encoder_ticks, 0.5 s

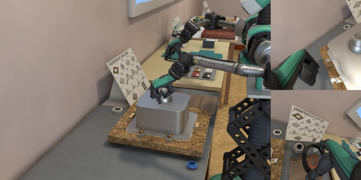R joints 101 31 -90 114 61 -107 112, 466 -77 1054, 1 0 -100, 82 -57 1, 96, tips 15 -14 122, 21 107 124, 4 107 125, -12 102 121, -28 101 104. L joints 105 103 -102 124 69 -57 32, 421 413 1004, 1 0 -100, -100 -9 -1, 0, tips 22 -44 81, 17 -48 125, 6 -43 75, -10 -40 66, -22 -38 60. Torso joints 289. Base. Camera 147 1580 1513, 29 -89 -36, -95 -31 0
3193,2406,1028,3341,2745,830,3317,96,15,-14,122,21,107,124,4,107,125,-12,102,121,-28,101,104,3245,3219,892,3459,2830,1396,2411,0,22,-44,81,17,-48,125,6,-43,75,-10,-40,66,-22,-38,60,289,0,0,2048

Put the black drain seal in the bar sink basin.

3193,2403,1029,3339,2745,828,3317,96,15,-13,122,20,106,124,4,107,125,-12,102,121,-28,101,104,3245,3220,892,3458,2832,1398,2408,0,21,-44,81,17,-48,125,6,-43,74,-10,-40,66,-23,-38,60,289,0,106,2052
